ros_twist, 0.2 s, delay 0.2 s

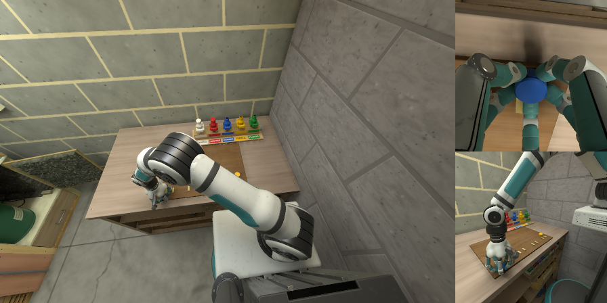R 351 506 28, 0 0 -100, 74 68 0, 27, tips 0 -21 145, 20 -6 145, 12 18 146, -13 17 146, -21 -8 146. Base. Head -7 54. Camera 14 182 876, 58 -7 -81, -12 -99 0

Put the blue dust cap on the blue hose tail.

twist: {linear: {x: 0.057, y: -0.051, z: 0.109}, angular: {x: 0.00, y: 0.00, z: 0.00}}
gripper: {position: 0.012}
thumb: {thumb_x: 0.000, thumb_y: 0.000, thumb_z: 0.000}
index: {index_x: 0.000, index_y: -0.005, index_z: 0.003}
middle: {middle_x: 0.006, middle_y: 0.000, middle_z: 0.002}
ring: {ring_x: 0.000, ring_y: 0.000, ring_z: 0.000}
little: {little_x: 0.000, little_y: 0.000, little_z: 0.000}
cmd_vel: {linear: {x: 0.000, y: 0.000}, angular: {z: 0.00}}
head: {pan: 0.00, tilt: 0.00}
